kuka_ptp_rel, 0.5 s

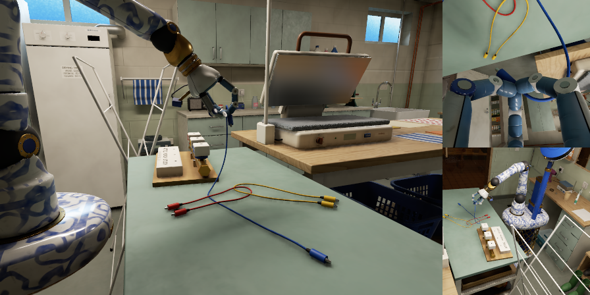R joints -63 -1 -51 116 -28 30 -9, 552 50 229, 63 -9 -77, 61 68 42, 1, tips 0 -8 130, 9 2 134, -8 2 134. Torso joints 493. Base. Camera 302 -601 298, 32 92 -23, 94 -33 -1

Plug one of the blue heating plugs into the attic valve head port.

PTP_REL {A1 -1.16, A2 -0.29, A3 15.92, A4 7.28, A5 -32.99, A6 -5.72, A7 68.22}
GRIP(0.0)
